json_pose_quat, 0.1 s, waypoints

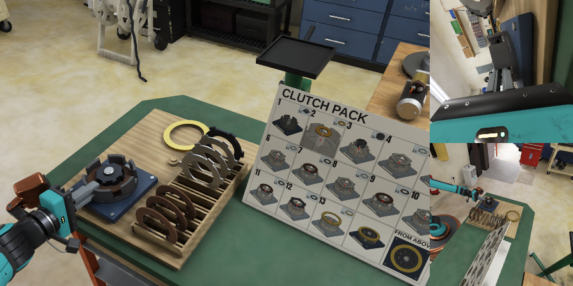R 571 301 965, 99 3 -14, -14 -1 -99, 6. Base. Camera 239 -284 1629, 62 44 -65, 57 -82 -1
{"arm": {"position": [0.571, 0.301, 0.965], "rotation": [0.472, -0.542, 0.524, -0.457], "gripper": 0.006}, "base": [0.000, 0.000, 0.000]}

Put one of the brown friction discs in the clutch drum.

{"arm": {"rotation": [0.477, -0.538, 0.519, -0.461], "gripper": 0.013}}
